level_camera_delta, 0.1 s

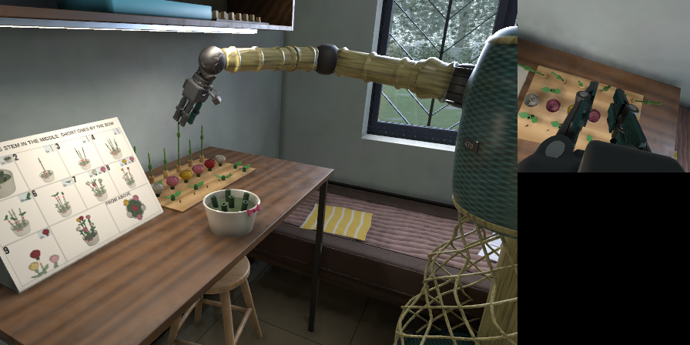R -252 275 1301, -47 85 25, 48 0 88, 30. Camera 493, 1 34 94, 100 -2 0

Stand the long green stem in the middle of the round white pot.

R493522510500500503500
